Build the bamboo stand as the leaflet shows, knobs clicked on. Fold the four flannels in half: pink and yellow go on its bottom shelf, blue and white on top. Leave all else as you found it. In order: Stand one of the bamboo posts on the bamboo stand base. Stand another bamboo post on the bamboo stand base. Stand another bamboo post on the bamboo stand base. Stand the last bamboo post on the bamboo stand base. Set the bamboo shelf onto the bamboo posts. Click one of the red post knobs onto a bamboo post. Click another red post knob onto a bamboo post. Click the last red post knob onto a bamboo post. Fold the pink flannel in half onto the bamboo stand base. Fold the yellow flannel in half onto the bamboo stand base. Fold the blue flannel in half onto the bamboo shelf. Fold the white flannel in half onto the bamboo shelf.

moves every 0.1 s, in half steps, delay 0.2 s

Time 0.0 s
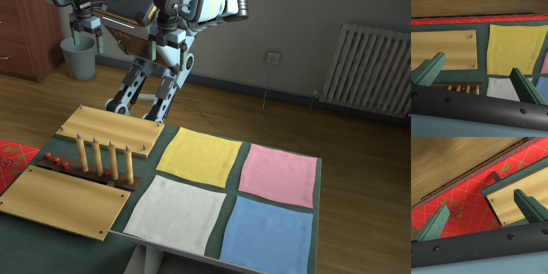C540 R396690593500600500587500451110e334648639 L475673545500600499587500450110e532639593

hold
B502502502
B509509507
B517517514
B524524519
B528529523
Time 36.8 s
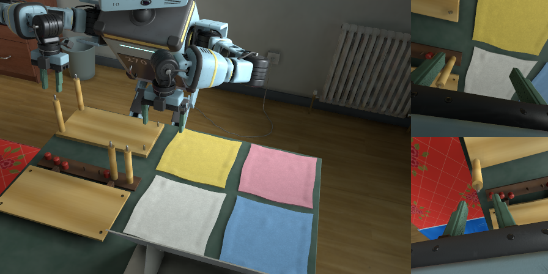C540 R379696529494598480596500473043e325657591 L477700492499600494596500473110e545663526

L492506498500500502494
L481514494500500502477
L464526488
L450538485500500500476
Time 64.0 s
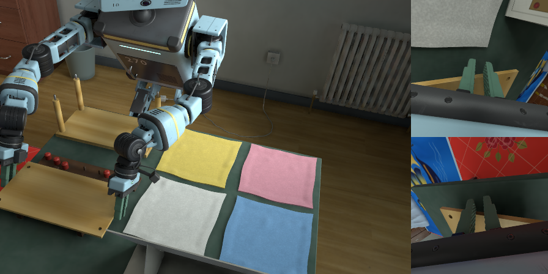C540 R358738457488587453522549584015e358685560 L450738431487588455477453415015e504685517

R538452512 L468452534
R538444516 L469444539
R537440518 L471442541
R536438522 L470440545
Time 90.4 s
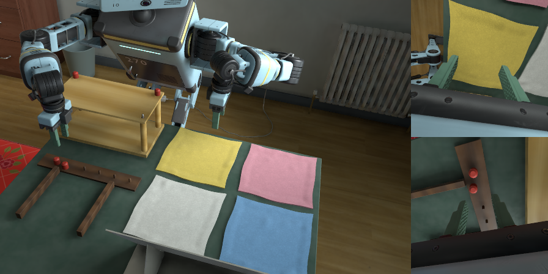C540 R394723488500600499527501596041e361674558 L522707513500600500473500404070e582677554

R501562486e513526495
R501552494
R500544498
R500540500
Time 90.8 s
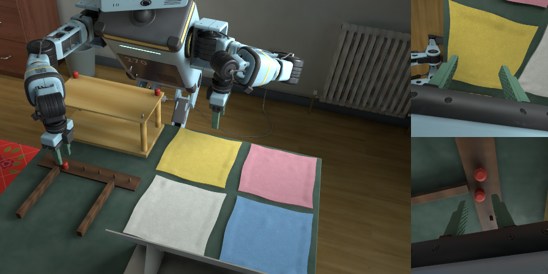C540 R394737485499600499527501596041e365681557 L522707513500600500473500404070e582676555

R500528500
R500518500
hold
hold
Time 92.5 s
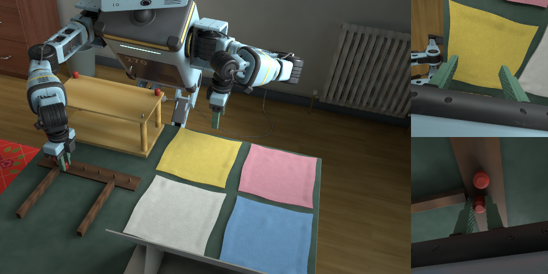C540 R394743485499600499527501596020e365685557 L522707513500600500473500404070e582677555

R501450504
R507438506
R512434509e502460498
R524430511
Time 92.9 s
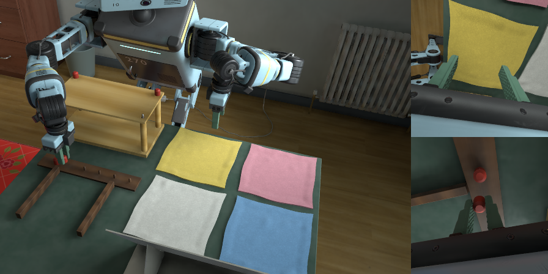C540 R395731486500600498527502596020e364680557 L522707513500600500473500404070e582677555

R536430516
R545428520
R549426520
R551426521
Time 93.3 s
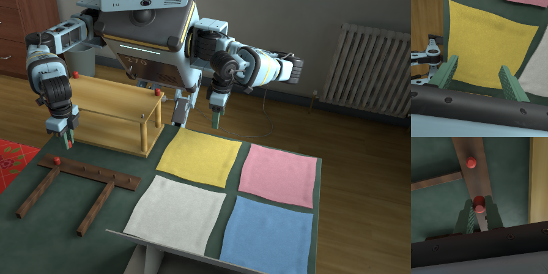C540 R402718489499600499527502596020e365671557 L522707513500600500473500404070e582677555

R550426523e527458499
R550428523e528458502
R552434523e530460504 Le502494500
R561452523
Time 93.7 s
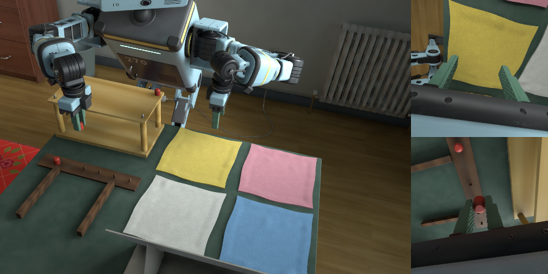C540 R413701494499600498527502596020e371662558 L522707513500600500473500404070e582677554

R570466525
R578486527
R585498526
R586504526
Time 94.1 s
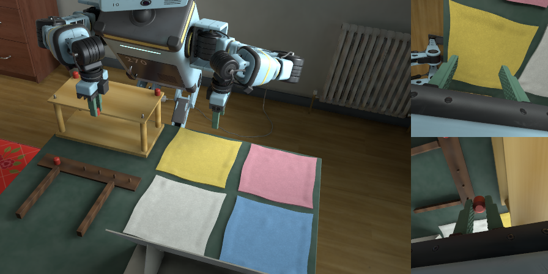C540 R428694500499600499527501596020e379658557 L522707513500600500473500404070e582676555

R586504528e549492498
R567506522
R531502510
R506500501
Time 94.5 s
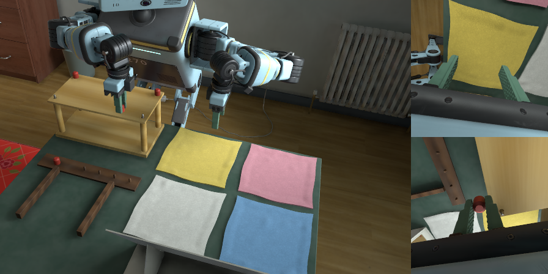C540 R446695506499600499527501596020e389657557 L522707513500600500473500404070e582676555

hold
hold
hold
B500502501
B498509503
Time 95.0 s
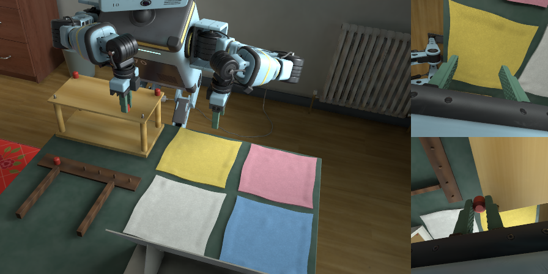C540 R446695506499600499527501596020e389657556 L522707513500600500473500404070e582676555

B497517506
B496523507
B496525508
B496521507
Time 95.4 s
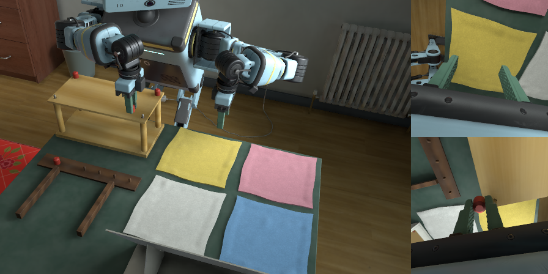C540 R454695505500600499525501597020e397657555 L530707514500600500475500403070e589676556

B498513505
R496500501
hold
hold
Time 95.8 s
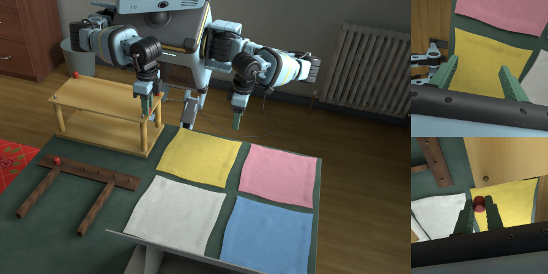C540 R463695504499600499524501597020e405657553 L539707514499600500476500403070e597676557

hold
hold
hold
hold
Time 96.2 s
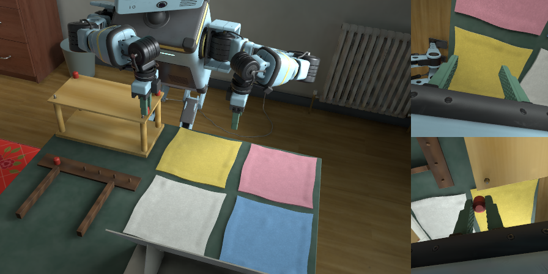C540 R462695504499600499524501597020e404657553 L538707514500600500476500403070e597676557

R497504505
R494508511
R486512519
R481514525500502500500
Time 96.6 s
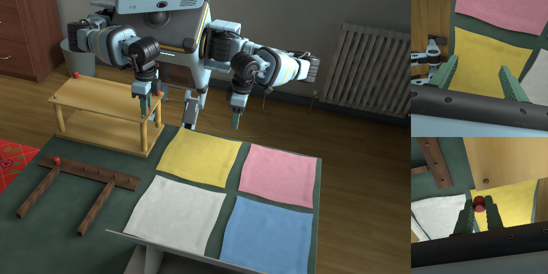C540 R461696506499600499524501597020e402658553 L538707514500600500476500403070e597676557

R483512523
R488510516
hold
R500502502
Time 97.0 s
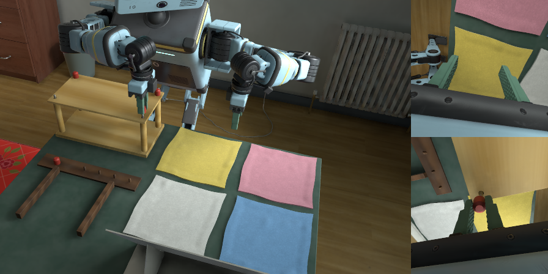C540 R458699510499600499525502597020e395659553 L538707514500600500476500403070e597676557

hold
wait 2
R500504500498500500500
R500506502
R498508502
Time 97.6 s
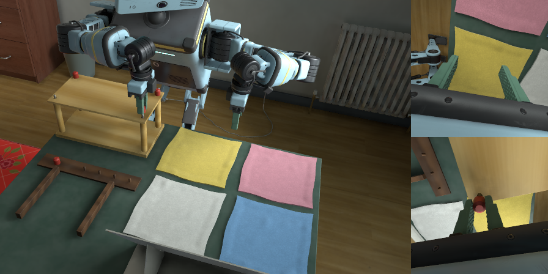C540 R458699510499600498525502597020e395659553 L538707514500600500476500403070e597676557

R500508500
R500508500
R500508500
R500508500
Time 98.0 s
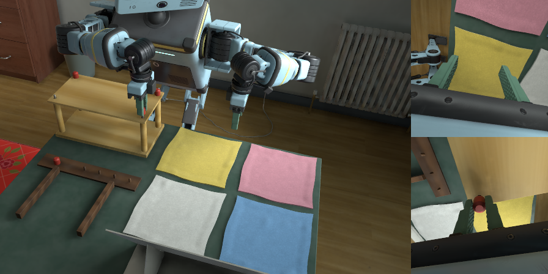C540 R458701511500600498525502597020e394660553 L538707514500600500476500403070e597676557

R500508500
R500508500
R500510500
R500510500
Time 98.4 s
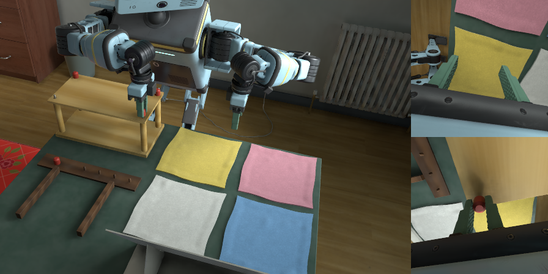C540 R458702510500600498525502597020e394661553 L538707514500600500476500403070e597676557

R500508500
R500508500
R500508500
R500508500
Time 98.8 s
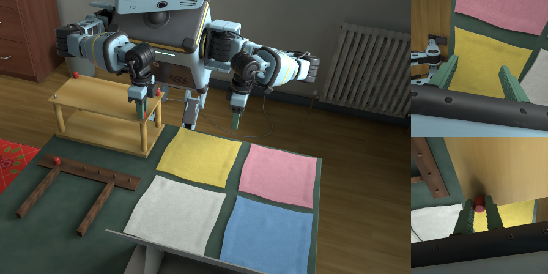C540 R458704510500600498525502597020e393662552 L538707514500600500476500403070e597676557

R500510500
R500510500500500500500
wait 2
R500512500
R500514500
hold
R498516500
hold
R500516500
